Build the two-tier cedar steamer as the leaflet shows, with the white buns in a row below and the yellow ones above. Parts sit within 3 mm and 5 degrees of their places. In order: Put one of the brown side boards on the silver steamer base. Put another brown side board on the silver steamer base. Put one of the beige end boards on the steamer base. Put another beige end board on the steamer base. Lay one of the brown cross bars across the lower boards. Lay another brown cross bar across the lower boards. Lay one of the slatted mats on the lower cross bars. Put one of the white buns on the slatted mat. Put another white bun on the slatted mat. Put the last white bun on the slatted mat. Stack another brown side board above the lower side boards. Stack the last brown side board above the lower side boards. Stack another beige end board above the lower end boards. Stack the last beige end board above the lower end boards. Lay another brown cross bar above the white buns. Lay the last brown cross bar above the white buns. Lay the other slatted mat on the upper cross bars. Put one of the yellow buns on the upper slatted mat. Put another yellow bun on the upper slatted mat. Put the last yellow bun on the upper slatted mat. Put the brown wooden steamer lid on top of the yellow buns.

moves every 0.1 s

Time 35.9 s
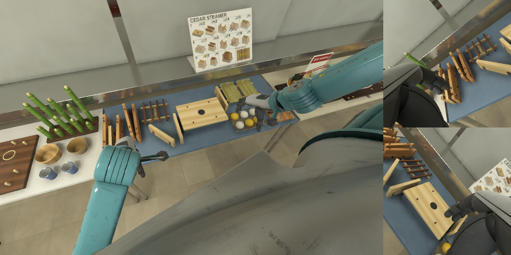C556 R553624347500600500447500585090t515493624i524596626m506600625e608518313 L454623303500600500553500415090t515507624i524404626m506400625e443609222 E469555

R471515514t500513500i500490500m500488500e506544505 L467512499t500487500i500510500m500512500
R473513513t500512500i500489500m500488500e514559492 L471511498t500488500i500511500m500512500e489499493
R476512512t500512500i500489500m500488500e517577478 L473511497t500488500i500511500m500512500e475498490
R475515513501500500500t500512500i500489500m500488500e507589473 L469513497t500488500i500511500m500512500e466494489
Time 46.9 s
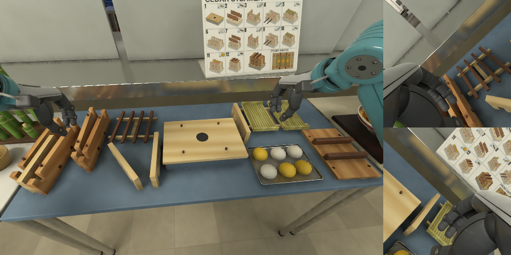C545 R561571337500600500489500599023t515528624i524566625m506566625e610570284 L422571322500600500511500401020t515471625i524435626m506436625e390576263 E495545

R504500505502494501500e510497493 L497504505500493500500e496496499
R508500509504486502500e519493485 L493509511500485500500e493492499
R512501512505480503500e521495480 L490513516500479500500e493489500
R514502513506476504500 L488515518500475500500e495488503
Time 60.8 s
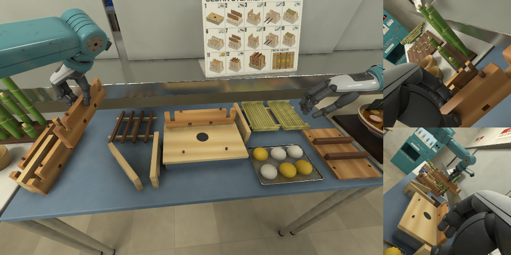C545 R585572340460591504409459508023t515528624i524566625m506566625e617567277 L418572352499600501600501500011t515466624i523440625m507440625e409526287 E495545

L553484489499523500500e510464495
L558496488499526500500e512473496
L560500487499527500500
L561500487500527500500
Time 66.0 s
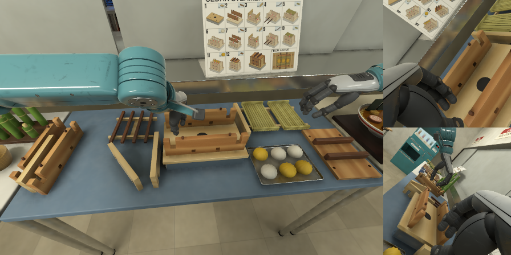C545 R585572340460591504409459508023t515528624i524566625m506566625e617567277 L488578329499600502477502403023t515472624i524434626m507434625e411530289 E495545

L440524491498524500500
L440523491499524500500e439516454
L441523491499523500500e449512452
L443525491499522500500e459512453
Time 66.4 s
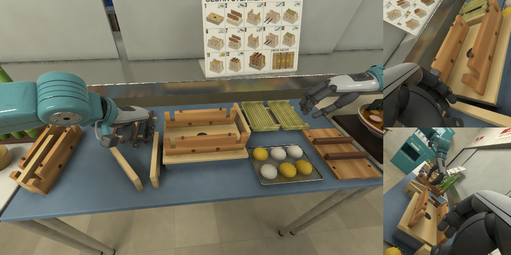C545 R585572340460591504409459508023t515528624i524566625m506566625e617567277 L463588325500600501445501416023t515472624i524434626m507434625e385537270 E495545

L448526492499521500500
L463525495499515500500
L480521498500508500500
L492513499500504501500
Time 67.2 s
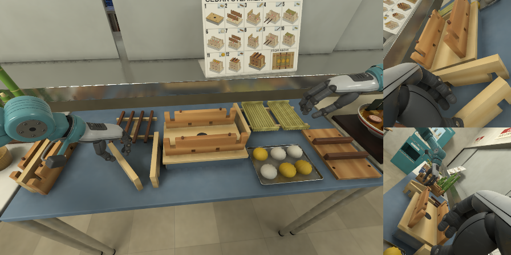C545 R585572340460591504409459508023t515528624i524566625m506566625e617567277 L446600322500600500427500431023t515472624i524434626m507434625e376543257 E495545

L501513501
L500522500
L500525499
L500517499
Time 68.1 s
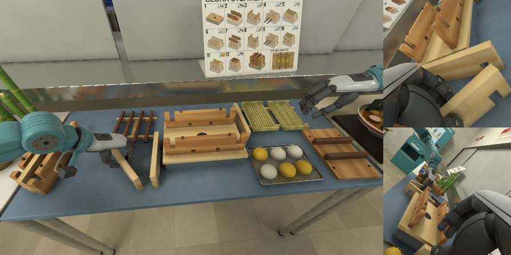C545 R585572340460591504409459508023t515528624i524566625m506566625e617567277 L446609322500600500427500431018t515470624i524437626m507437625e377547258 E495545

Lt500495500i500506500m500505500
Lt500495500i500506500m500505500
Lt499500500i500501500m500505500
Lt500496499i499503499m500501499
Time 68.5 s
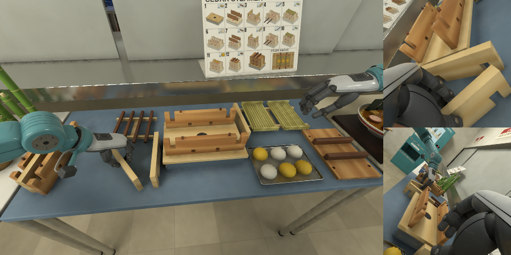C545 R585572340460591504409459508023t515528624i524566625m506566625e617567277 L446609322500600500427500431013t515469625i524441626m507441626e377547258 E495545

L500501500t501490497i499505498m499502498
Lt501485495i499507497m499504497
L500493500t501485495m499506497
L500481500i499508498
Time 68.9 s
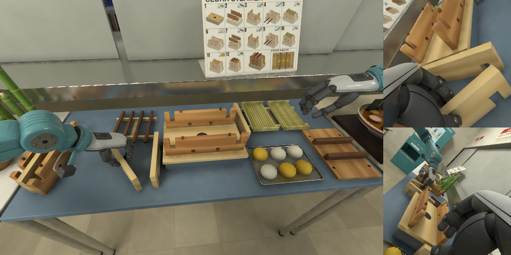C545 R585573340460591504409459508023t515528624i524566625m506566625e617567277 L446607322500600500427500431011t515467624i524441626m506440625e377546258 E495545

L503467502500501500500e499485501
L507456504500503500500e502481505
L516452510500507499500i498508497e508481514
L526454516500512499500
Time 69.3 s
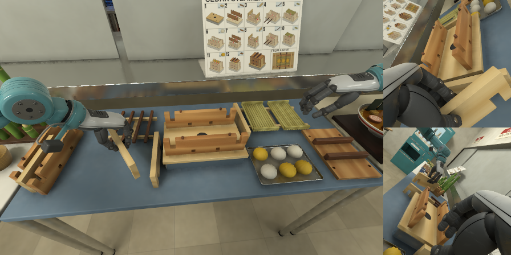C545 R585572340460591504409460508023t515528624i524566625m506566625e617567277 L451589325501600500422501437011t515467624i524441626m506440625e378539261 E495545

L535461521500517500500
L541467525500520500500
L544470527500521499500
L545471527501522499500
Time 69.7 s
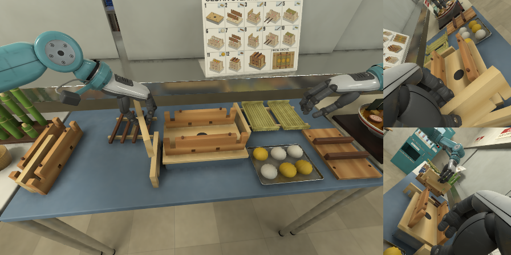C545 R585572340460591504409460508023t515528624i524566625m506566625e617567277 L468574336501600500407501462011t515467624i524441626m506440625e392535277 E495545

L544477527501522499500
L543486526501521499500e557495533
L534499521501516500500
L518512511501508500500
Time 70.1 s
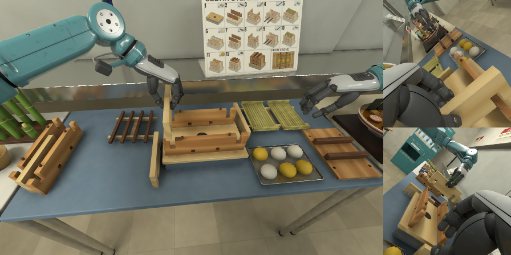C545 R585572340460591504409460508023t515528624i524566625m506566625e617567277 L484571345502600500401502489011t515467624i524441626m506440625e414533291 E495545

L505515504
L500508501
hold
L500500500500500500500
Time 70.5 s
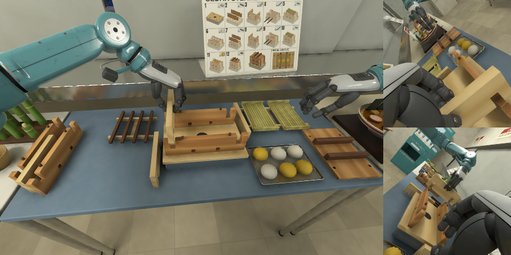C545 R585572340460591504409459508023t515528624i524566625m506566625e617567277 L485574346502600500401502489011t515467624i524441626m506440625e416536292 E495545

hold
hold
L500501500
L500503500499498501500
L500505500
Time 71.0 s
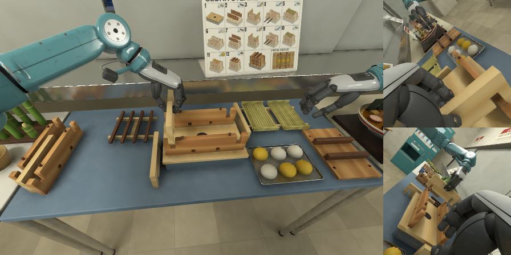C545 R585572340460591504409459508023t515528624i524566625m506566625e617567277 L485574346502600500401502488011t515467624i524441626m506440625e416536292 E495545

L500506500499498501500
L500506500
L500505500
L500505500
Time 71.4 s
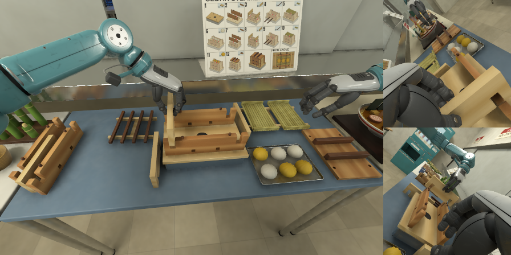C545 R585572340460591504409459508023t515528624i524566625m506566625e617567277 L485577346501600499401501487011t515467624i524441626m506440625e416537292 E495545

L500505500
L500505500
L500505500
L500505500
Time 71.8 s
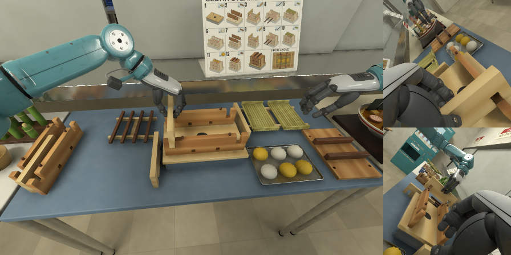C545 R585572340460591504409459508023t515528624i524566625m506566625e617567277 L485579346501600499401501487011t515467624i524441626m506440625e416538292 E495545

L500506500
L500506500
L500506500
L500505500
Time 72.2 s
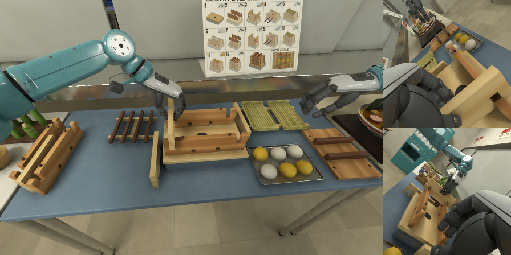C545 R585572340460591504409459508023t515528624i524566625m506566625e617567277 L485582346501600499401501487011t515467624i524441626m506440625e415540292 E495545

L500505500
L500505500t503486496i498509497m500506498
L500505500
L500505500
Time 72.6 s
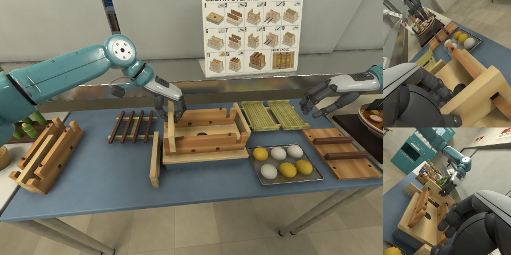C545 R585572340460591504409459508023t515528624i524566625m506566625e617567277 L485584346501600499401501487011t515467624i524441626m506440625e415541292 E495545

L500506500
L500506500
L500505500
L500505500
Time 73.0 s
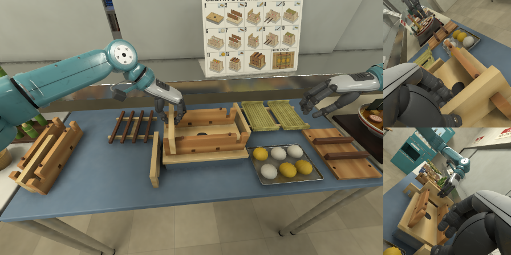C545 R585572340460591504409459508023t515528624i524566625m506566625e617567277 L485586346501600499401501487011t515467624i523441626m506440625e415542292 E495545

L500505500
L500506500e499500499
L500506500e499500499
L500505500e499501499
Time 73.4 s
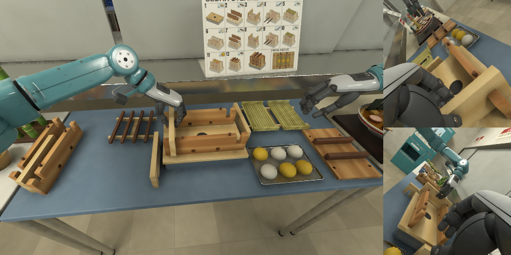C545 R585572340460591504409459508023t515528624i524566625m506566625e617567277 L485589346501600499401501487011t515467624i523441626m506440625e415543292 E495545

L500505500
L500505500
L500506500
L500506500
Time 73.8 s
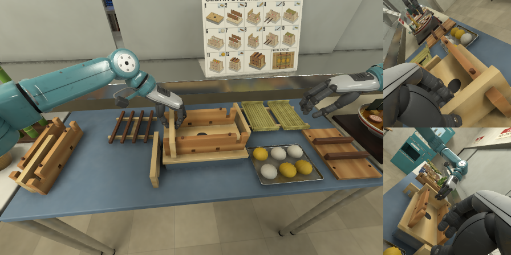C545 R585572340460591504409459508023t515528624i524566625m506566625e617567277 L485591346501600499401501487011t515467624i523441626m506440625e415544292 E495545

L500505500
L500505500
L500505500
L500504500
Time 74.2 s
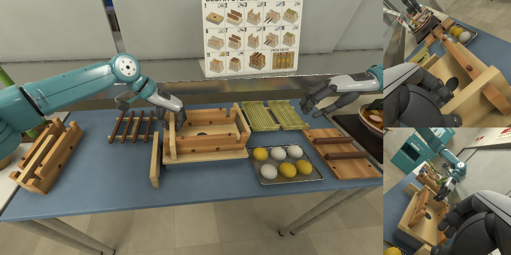C545 R585572340460591504409459508023t515528624i524566625m506566625e617567277 L485593346501600499401501487011t515467624i523441626m506440625e415545291 E495545

hold
hold
R495503506498507500500 L500502500t501490497i499506498m500504498
R489507512497514499500 Lt500497499i500502499m500501499
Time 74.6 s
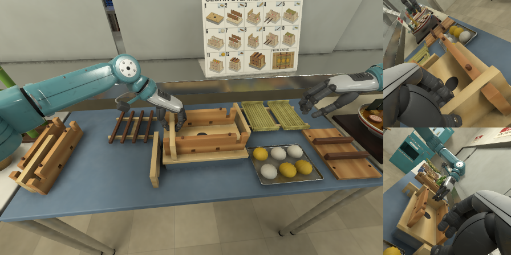C545 R585572341460591504409459509023t515528624i524566625m506566625e617568277 L485594346501600499401501487011t515467624i523441626m506441625e415546291 E495545

R484511518497521498500 Lt500501500i500499500m500499500
R481513522497525498500 Lt500501500i500499500m500499500
R480513522496527498500 Lt500502500i500498500m500498500
R481512521496528499500 L500499500t500502500i500497500m500497500
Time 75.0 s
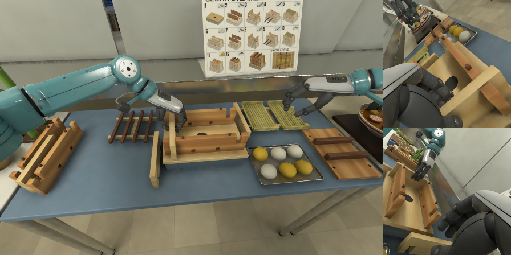C545 R577578350466593512418464544023t515528624i524566625m506566625e618573273 L485594346501600499401501487015t515469624i524439626m507439625e415546291 E495545

R482512520496529500500 L500486500t500502500
R483511519496528501500 L499471500t500501500i500497500
R484510518496528501500 L497457499501499499500
R484510517496528501500 L491451496501499497500e488476495
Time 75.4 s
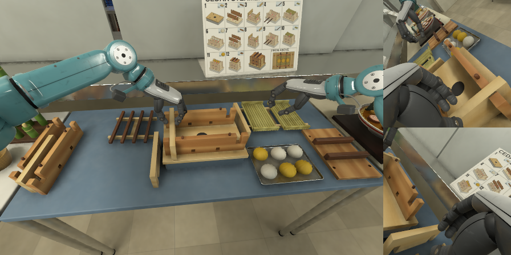C545 R570583358473594518443469576023t515528624i524566625m506566625e617576271 L484584346501600499401501486019t515471624i524436626m507436625e414541291 E495545

R485509515497528502500 L471463487501498493500e464487483
R486508514497528503500 L451481478502495488500e441504468
R487508513497528503500 L438494474502494485500e432516454
R489506512497528503500 L436497472503494485500
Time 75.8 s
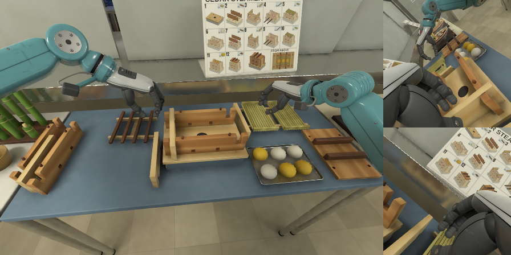C545 R564587365478595523479472594023t515528624i524566625m506566625e612580274 L467573338516599503403517480020t515471624i524436626m507436625e394540279 E495545

R491506510497528504500 L436499471503494485500t500499500i500501500
R491505510497528504500 L438500472503495485500
R491505510497528504500 L449501478503496488500
R492506510497528504500 L463501484502497491500
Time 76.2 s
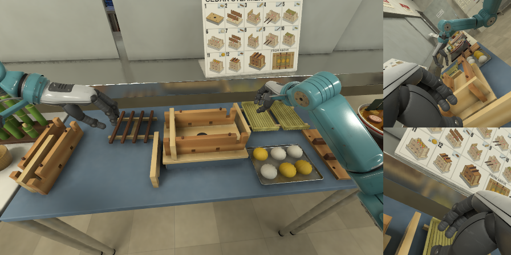C545 R561589369482595527520476595023t515528624i524566625m506566625e601585280 L443572327535593511411537475019t515470624i524437626m507436625e375547255 E495545

R492507509497527505500 L481501492
R491506509497527505500
R491506510496528504500 L499500500
R491505510496528504500 L500500500
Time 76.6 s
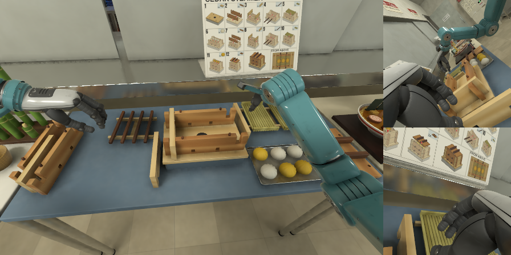C545 R557591373487595529558484580023t515528624i524566625m506566625e586587287 L438572325539591512412541474018t515470624i524437626m507436625e373548250 E495545

R491505509497527504500 L500500500500499500500
R492506509497527504500
R492506510497528504500
R491505510497528504500
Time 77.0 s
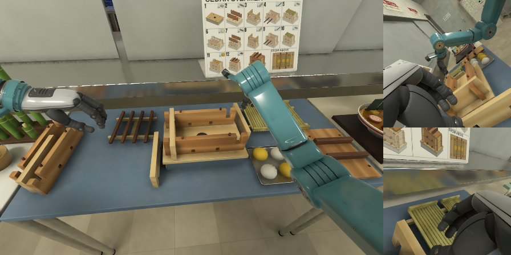C545 R554594377492595529586492550023t515528624i524566625m506566625e570584295 L438572325539591512413540473018t515470624i524437626m507436625e373548250 E495545

R491505510497527504500
R492506509497526504500
R493510507497520503500
R495513504498513502500
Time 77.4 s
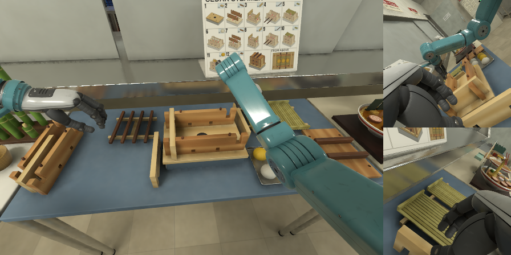C545 R551597381497596526599499516023t515528624i524566625m506566625e556574301 L438572325539591512413540473018t515470624i524437626m507436625e373548250 E495545

R498509502500507501500
hold
R500500500500500500500
hold
R500501500
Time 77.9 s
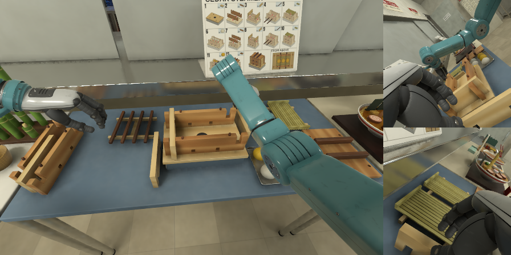C545 R550599381497597526599500510023t515528624i524566625m506566625e554573301 L438572325539591512413541473018t515470624i524437626m507436625e373548250 E495545

R500506501
R501513501
R501517500
R500518500
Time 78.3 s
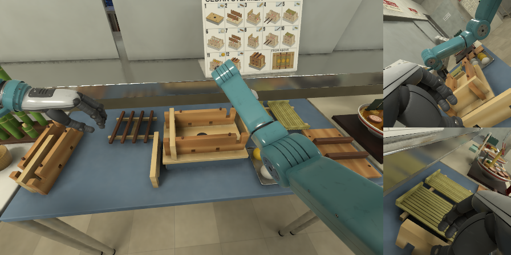C545 R550604381497597526599500510023t515528624i524566625m506566625e554574300 L438572325539591512413541473018t515470624i524437626m507436625e373548250 E495545

R500516500
R500513500
R500507500
R500503500
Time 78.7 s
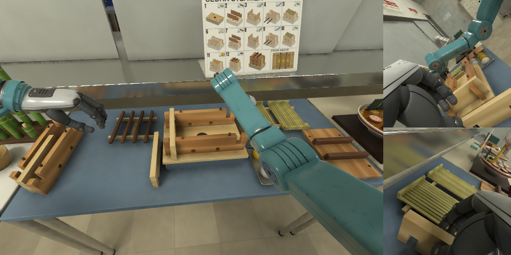C545 R550609381497597526599500510023t515528624i524566625m506566625e553576300 L438572325539591512413541473018t515470624i524437626m507436625e373548250 E495545

hold
hold
Rt500503500i500499501m500497500
Rt500505500i500497501m500495500
Rt500505500i500496500m500495500
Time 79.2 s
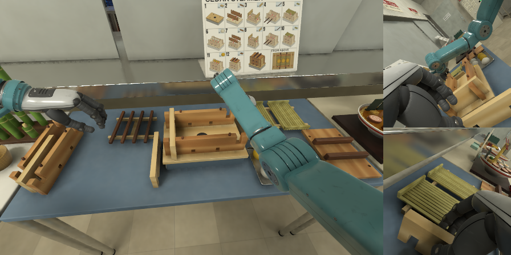C545 R550609381497597526599500510019t515530624i524565626m506563626e553576299 L438572325539591512413541473018t515470624i524437626m507436625e373548250 E495545

Rt500505500i500493500m500495500
Rt499500500i500494500
Rt500499500i500494500m500500499
Rt500505499i500498499m500498499
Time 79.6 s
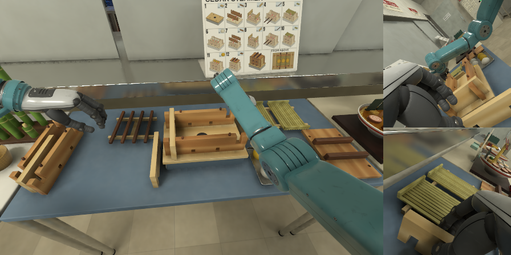C545 R550609381497597526599500510014t515530625i524559626m506560626e553576300 L438572325539591512413541473018t515470624i524437626m507436625e373548250 E495545

Rt501512497i499498498m500496498
Rt502517495i499496498m500493498
Ri499494498m500493497
Ri499493498e505499502
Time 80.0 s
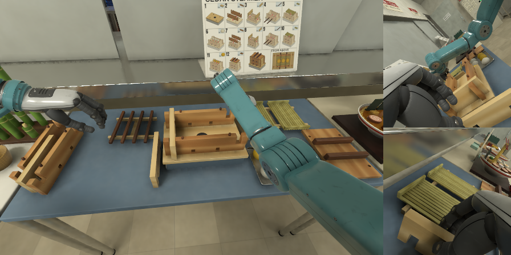C545 R550609381497597526599500510011t516534624i524560626m507560625e553576299 L438572325539591512413541473018t515470624i524437626m507436625e373548250 E495545

Rt501513496e511495504 Le499496500
Re515492505
Re516489506
Re516487506
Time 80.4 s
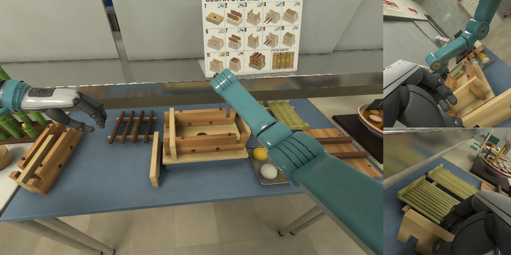C545 R550609381498597526599500510011t516533624i524559626m507559625e559573302 L438572325539591512413541473018t515470624i524437626m507436625e373547250 E495545

Re515486506
Re514485506
Re512484506
Re511483506
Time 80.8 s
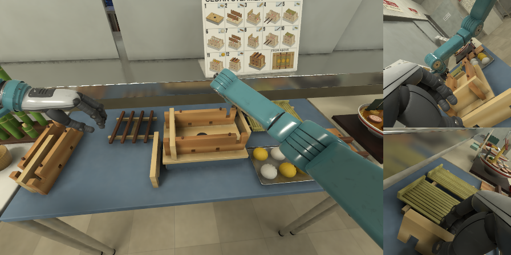C545 R550609381498596526599500510011t516533624i524559626m507559625e564567304 L438572325539591512413541473018t515470624i524437626m507436625e373547250 E495545

Re510482506
Re508482505
Re506481505
Re504480505
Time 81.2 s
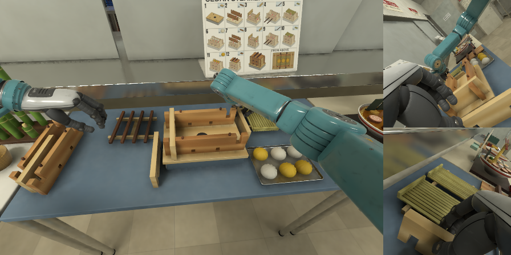C545 R550609381498597526599500510011t516533624i524559626m507559625e568559307 L438572325539591512413541473018t515470624i524437626m507436625e373547250 E495545

Re503480504
Re501480504
Re499479503
Re498479503
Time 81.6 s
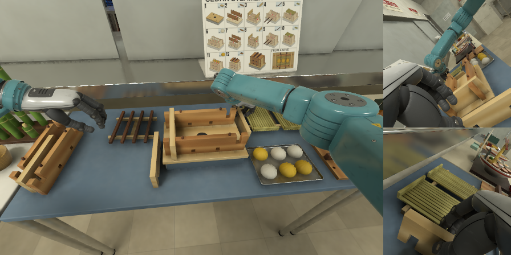C545 R550609381498597526599500510011t516533624i524559626m507559625e568551308 L438572325539591512413541473018t515470624i524437626m507436625e373547250 E495545

Re496479503
Re494480502
Re492480501
Re491481501
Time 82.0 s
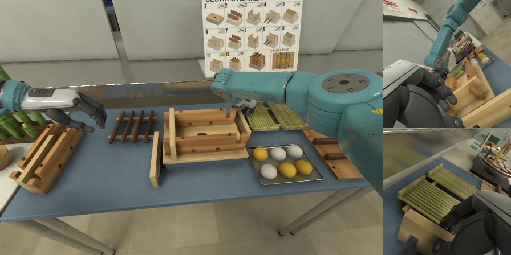C545 R550609381497597526599500510011t516533624i524559626m507559625e566542309 L438572325539591512413541473018t515470624i524437626m507436625e373547250 E495545

R500498500e491481500
R500486500e495480500
R500471500
R500457499
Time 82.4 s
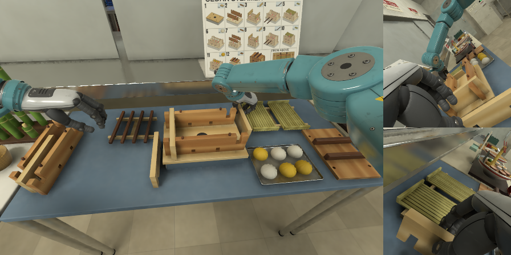C545 R550603381497596526599500510011t516533624i524559626m507559625e564533309 L438572325539591512413541473018t515470624i524437626m507436625e373547250 E495545

R500448500
R499444499
R497445496e503469492
R490452484e502467492
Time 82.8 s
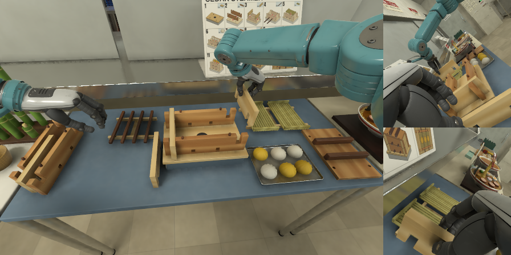C545 R550581381497596526599500510011t516533624i524559626m507559625e567521307 L438572325539591512413541473018t515470624i524437626m507436625e373547250 E495545

R481462470
R473478457500500499500
R469494451500501498500
R475505460
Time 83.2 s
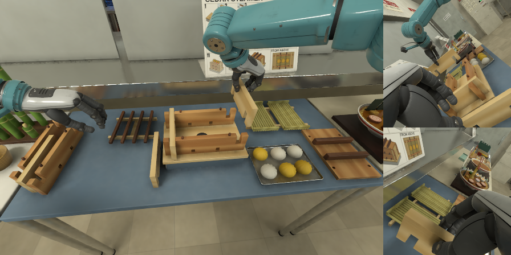C545 R540570364499596527599499510011t516533624i524559626m507559625e569510303 L438572325539591512413541473018t515470624i524437626m507436625e373547250 E495545

R484510474
R493508488499500500500
hold
hold
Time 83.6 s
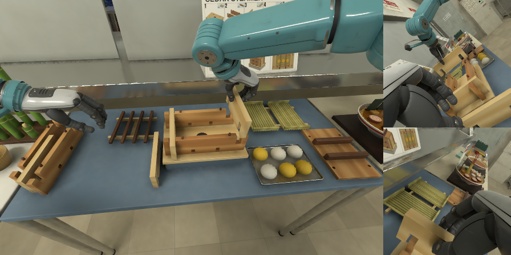C545 R536573357499596526599498510011t516533624i524559626m507559625e568510303 L438572325539591512413541473018t515470624i524437626m507436625e373547250 E495545

hold
R500502500499500500500e497497499
R499504500498500500500e496499500
R499504501498500500500
